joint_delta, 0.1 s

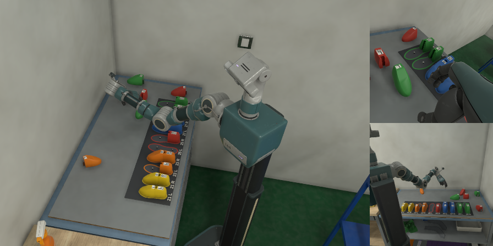R joints 18 43 60 57 -38 -111 124, 138 -746 196, -10 -30 -95, -95 31 1, 58, tips 15 10 124, 24 83 125, 6 83 125, -10 40 66, -21 39 59. Torso joints 903. Base. Camera 932 624 1519, -49 -55 -68, -79 62 7

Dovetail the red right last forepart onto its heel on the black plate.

R501499499500500500501499t500500500i500500500m500500500r500500500l500500500 B464475517
